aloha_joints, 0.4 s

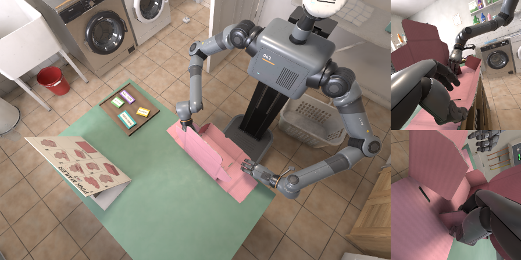R joints 5 51 -29 114 60 -45 -61, 521 -194 26, 46 -5 -89, 11 99 1, 0, tips 16 39 122, 24 52 125, 6 52 124, -13 52 120. L joints 14 59 -32 102 129 -57 -64, 433 135 72, -21 -56 -80, -32 81 -49, 46, tips 17 -16 123, 26 -78 124, 6 -78 124, -15 -79 121. Torso joints 757. Base. Camera 834 98 1124, -33 -26 -91, -61 79 -1
[0.247, 1.037, -0.564, 1.785, 2.247, -0.991, -1.124, 0.48, 0.017, -0.016, 0.123, 0.026, -0.078, 0.124, 0.006, -0.078, 0.124, -0.015, -0.079, 0.121, 0.088, 0.884, -0.508, 1.984, 1.052, -0.793, -1.070, 0.00, 0.016, 0.039, 0.122, 0.024, 0.052, 0.125, 0.006, 0.052, 0.124, -0.013, 0.052, 0.120, 0.757, 0.000, 0.000, 0.000]

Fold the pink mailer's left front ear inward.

[0.236, 0.996, -0.616, 1.668, 2.328, -1.023, -1.026, 0.48, 0.017, -0.016, 0.123, 0.026, -0.078, 0.124, 0.006, -0.079, 0.124, -0.016, -0.078, 0.121, 0.099, 0.877, -0.519, 1.953, 1.066, -0.795, -1.084, 0.00, 0.020, 0.061, 0.113, 0.023, 0.036, 0.118, 0.006, 0.047, 0.122, -0.013, 0.051, 0.120, 0.756, 0.000, 0.000, 0.000]
